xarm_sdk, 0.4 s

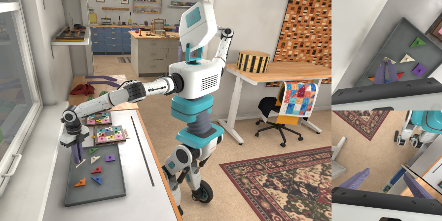R 390 -325 381, 0 0 -100, 0 100 0, 128. L 158 741 62, 0 0 -100, 25 -97 0, 11. Base. Camera -742 1094 786, 61 -66 -44, -71 -70 5
right.set_servo_cartesian([390.2, -325.4, 381.1, -180.0, 0.0, 180.0])
right.set_gripper_position(850)
left.set_servo_cartesian([158.0, 740.7, 61.8, -179.9, -0.2, 14.4])
left.set_gripper_position(70)
base.move(0.0, 0.0, 0.0)

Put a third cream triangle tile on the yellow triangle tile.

right.set_servo_cartesian([390.2, -325.4, 380.7, -180.0, 0.0, 180.0])
left.set_servo_cartesian([229.2, 678.7, 69.2, -180.0, 0.2, 32.1])
left.set_gripper_position(0)
base.move(-0.1, -0.1, 0.0)
